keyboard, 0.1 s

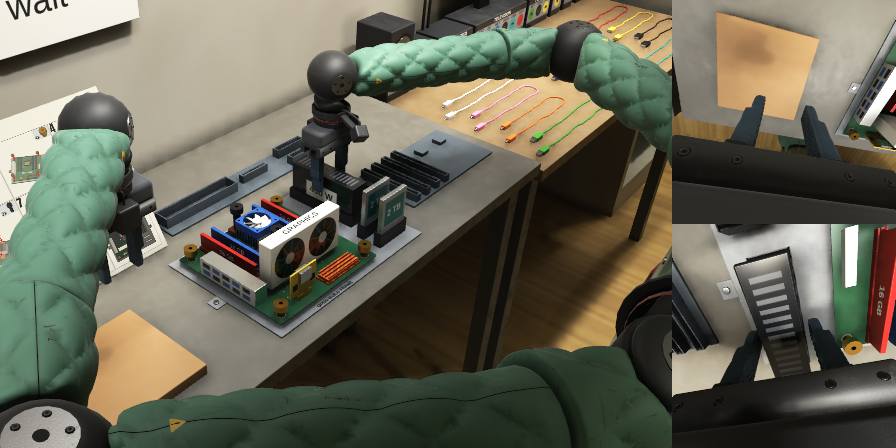R 12 753 1233, 0 100 0, -64 0 -77, 54. L -273 648 819, 1 100 0, 65 0 76, 42. Camera 823, 2 57 82, 100 -3 0

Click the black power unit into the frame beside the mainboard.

R> r16
